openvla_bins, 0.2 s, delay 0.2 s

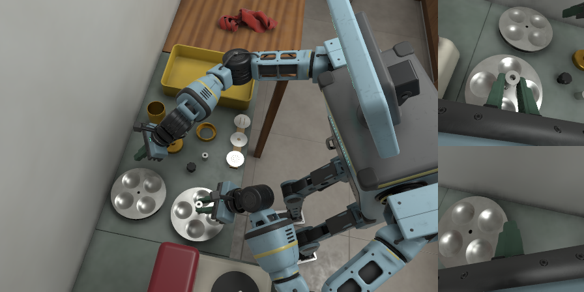R -267 36 1133, -67 49 56, -27 -86 44, 0. L -53 182 1040, -74 21 64, 18 -85 49, 21. Base. Camera 1107, 6 -49 -87

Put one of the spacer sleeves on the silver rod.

128 128 128 128 128 128 0 127 136 142 128 128 128 21 128 128 128
